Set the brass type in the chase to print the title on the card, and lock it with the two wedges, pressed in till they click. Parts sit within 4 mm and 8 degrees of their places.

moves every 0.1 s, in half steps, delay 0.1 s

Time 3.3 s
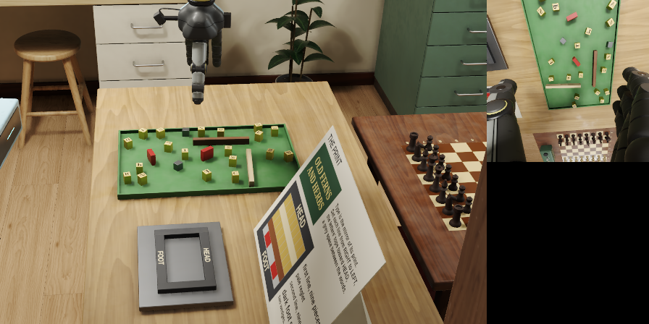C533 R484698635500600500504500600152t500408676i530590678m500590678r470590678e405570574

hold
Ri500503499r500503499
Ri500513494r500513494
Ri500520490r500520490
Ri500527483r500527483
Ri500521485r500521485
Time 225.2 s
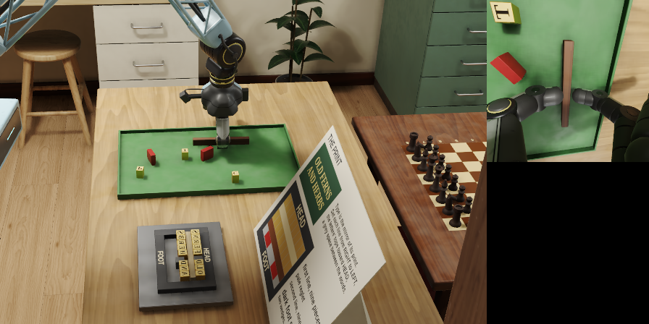C533 R496756661499599514492486599012t500481658i530624657m500516660r470625657e439600600

hold
Rt500503500m500496500
Rt500505500m500495500
Rm500495500
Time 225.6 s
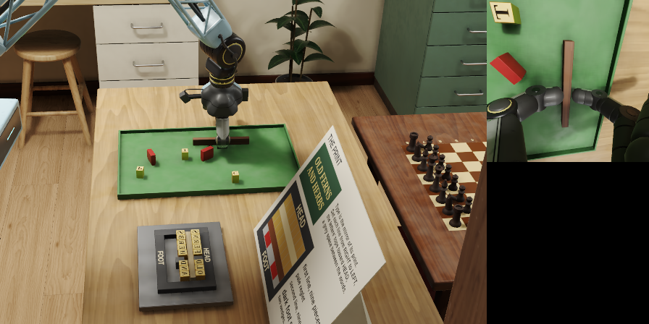C533 R496756661499599514492486599009t500483658i530624657m500515660r470625657e439600600

Rt500499500m500499499
Rt500500499m500496498r500499501
Rt500502498i500497503m500494496r500494505
Ri500494505m500495497r500493506
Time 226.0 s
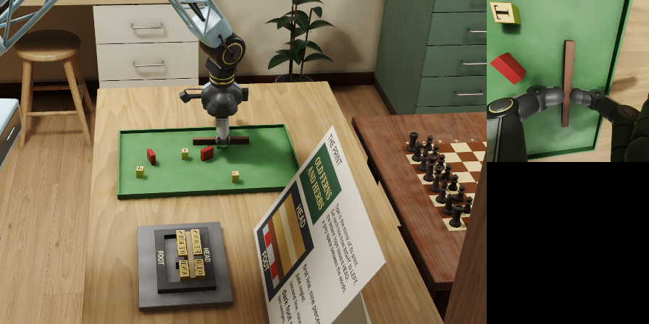C533 R496756661499599514492486599006t500483658i530624658m500513660r470624657e439600600

R500496500i500493505m500496498r500492506
R500494500t500503498i500494504r500492506
R500488500t500504498i500492506m500495498r500492506
R501478498i500492505m500494498r500492505
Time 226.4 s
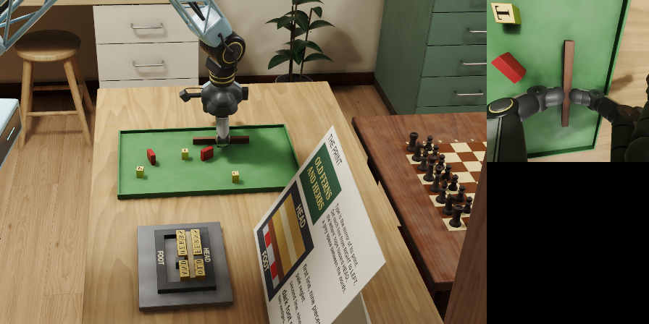C533 R496755662499599514492486599005t500484658i530616664m500512659r470614665e439600600

R501462498t500505498i500492505m500493497r500492505
R499452494500502500500i500492505r500492505
R496448486500506503500i500492505r500492505
R491456461502514501500i500492505r500492504
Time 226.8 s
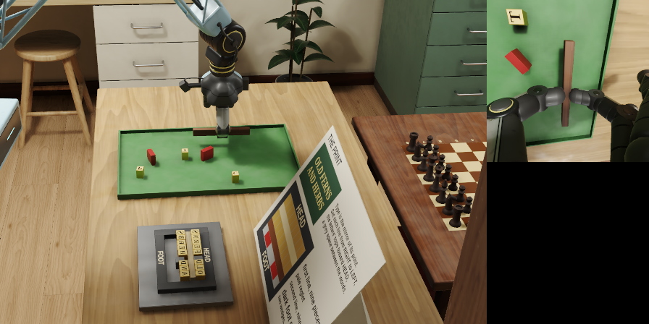C533 R496747661500599514493486599004t500484658i530606670m500512660r470605671e435596598

R484472425502526501500t500505497i500491504r500493503
R478486391503540500500i500494503r500494503
R475494370503548500500i500495502
R472498361503550500500
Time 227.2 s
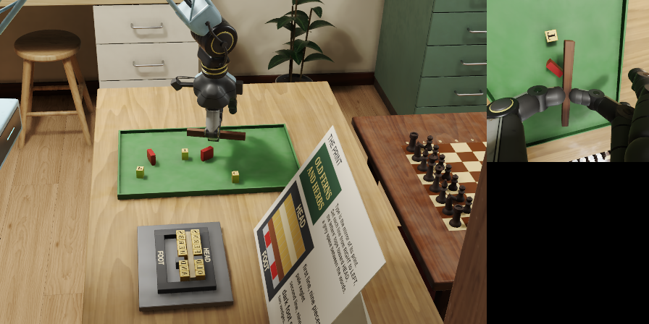C533 R492741643503599516516484597004t500484658i530597675m500512660r470596676e429587590

R471498359503552500500
R472500358503552500500e461466450
R472500358503552500500e461470453
R472500358501552498500
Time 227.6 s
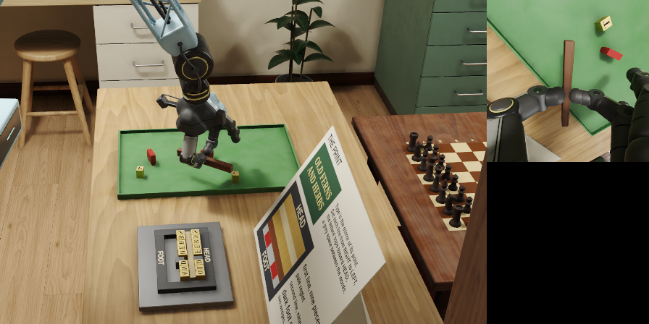C533 R487741613510598516551481584004t500484658i530595676m500512660r470595676e420578577

R471500359501552498500
R471500359501552498500
R471500359501552498500
R471502359500552497500
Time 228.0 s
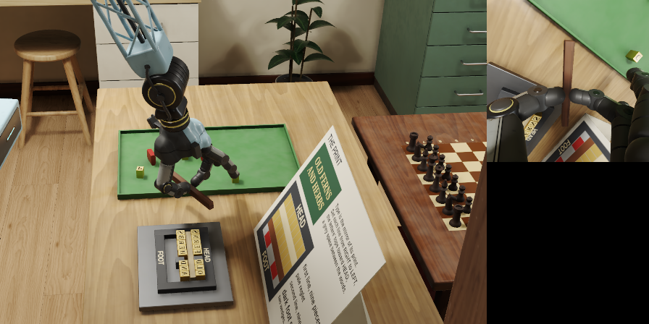C533 R481741582517598513579479557004t500484658i530595676m500512660r470595676e413573566

R472504361500552497500
R474510368500548497500
R476518382498544499500
R482518412498534499500
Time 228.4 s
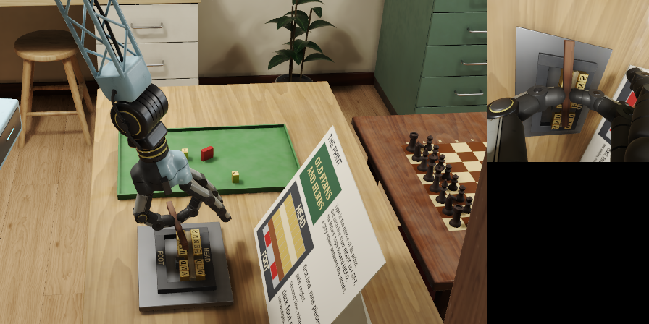C533 R475743553523597506594476524004t500484658i530595676m500512660r470595676e408572553

R489514450498520499500
R496508476
hold
hold
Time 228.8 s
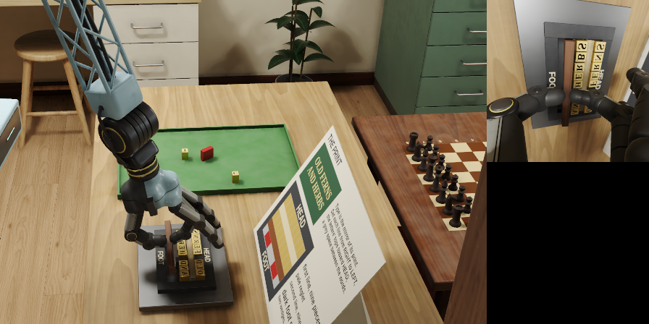C533 R473745543524597503596476512004t500484658i530595676m500512660r470595676e408573547

hold
hold
R500506497504502501500
R500514497507502501500
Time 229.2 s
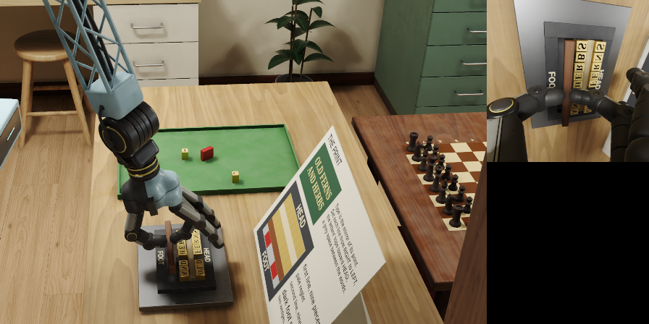C533 R473745543524597503596476512004t500484658i530595676m500512660r470595676e409573548

R499520494509500502500
R500520497509500502500
R500514497506500499500
R499510494
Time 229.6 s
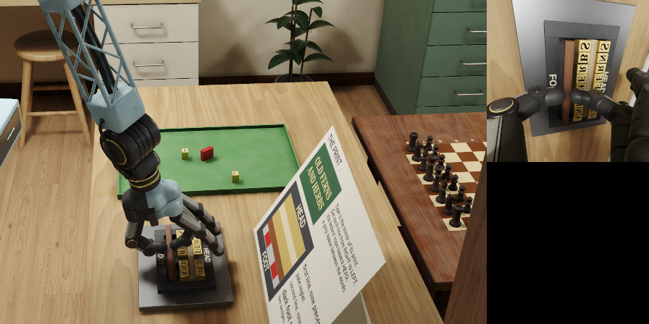C533 R473749542523597509597476510004t500484658i530595676m500512660r470595676e411576539

R500508497498500499500
R498508499496500499500
R497508500493500499500
R499506502490500500500
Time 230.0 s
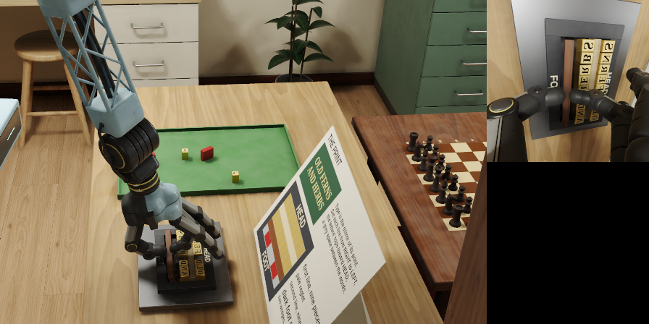C533 R473751542524597507596476511004t500484658i530595676m500512660r470595676e412577537

R500504503
R499502502496500499500
hold
R500498500
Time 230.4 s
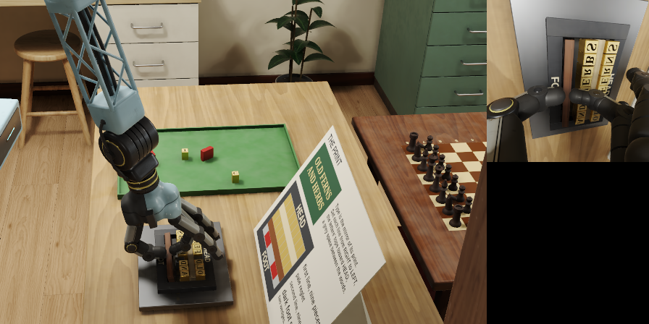C533 R473752542524597503596476512004t500484658i530595676m500512660r470595676e414577543

Rm500495498
R501498498502500501500t500501499m500498499
R503498500t500499500m500501500
R504496501500500503500
